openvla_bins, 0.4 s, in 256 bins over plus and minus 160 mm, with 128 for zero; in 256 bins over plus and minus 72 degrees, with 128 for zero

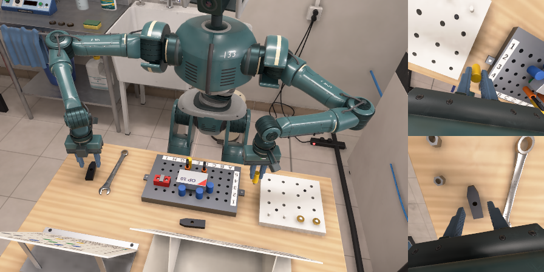R -405 97 1109, -5 73 68, 100 0 7, 47. L 176 130 1045, -4 73 69, -100 0 -6, 19. Base. Camera 874, 5 -73 -68

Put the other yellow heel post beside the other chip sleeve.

128 128 128 128 128 128 108 56 106 149 127 135 134 0 128 128 128
